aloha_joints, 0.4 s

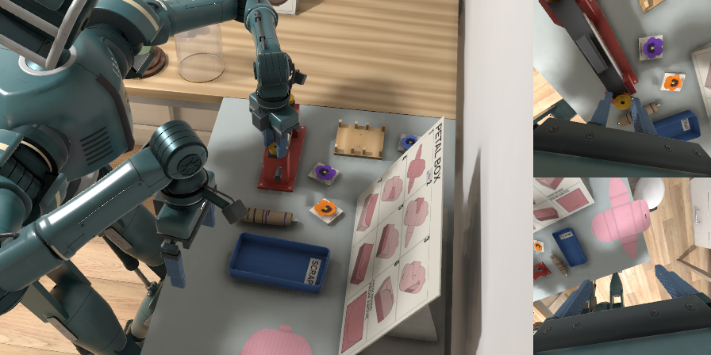R joints 129 54 -98 98 -63 110 -132, 407 -273 367, 0 0 -100, 0 -100 0, 110. L joints 70 56 -71 124 82 -98 120, 376 213 117, 1 0 -100, 82 -57 1, 34. Torso joints 366. Base. Camera 765 -936 1305, -23 65 -73, 95 31 -3
[1.230, 0.973, -1.234, 2.156, 1.430, -1.711, 2.101, 0.31, 2.254, 0.939, -1.708, 1.714, -1.101, 1.919, -2.311, 1.00, 0.366, 0.000, 0.000, 0.000]

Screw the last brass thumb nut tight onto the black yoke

[1.204, 0.966, -1.203, 2.156, 1.421, -1.727, 2.860, 0.21, 2.255, 0.939, -1.708, 1.713, -1.100, 1.920, -2.311, 1.00, 0.365, 0.000, 0.000, 0.000]
